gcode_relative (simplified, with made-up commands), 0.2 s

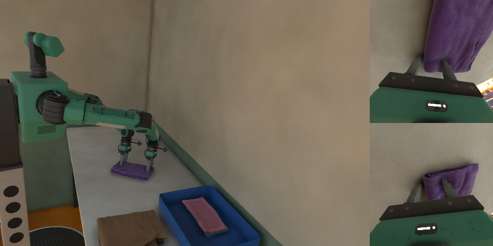R 638 -162 21, -18 -16 -97, -72 -65 24, 54. L 522 -16 21, -19 -16 -97, -73 -64 25, 54. Base. Camera -205 -1481 889, 61 73 -32, 79 -61 11

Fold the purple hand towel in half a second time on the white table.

T1 G91 G1 X-1.0 Y-0.6 Z-0.1 A-0.1 B0.2 C0.0 S49.8
T2 G91 G1 X-1.1 Y-0.5 Z0.9 A-0.5 B0.3 C0.1 S49.8
